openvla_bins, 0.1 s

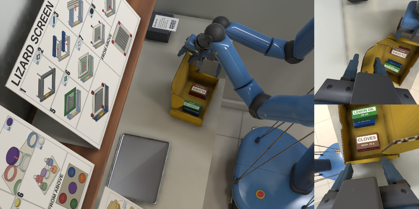R 225 -146 1823, -17 81 56, -93 -32 18, 76. L 116 -196 1669, -40 25 88, 83 50 23, 40. Base. Camera 2506, -3 -46 -89

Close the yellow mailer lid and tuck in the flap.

128 128 128 128 128 128 207 128 128 128 128 128 128 110 128 128 128
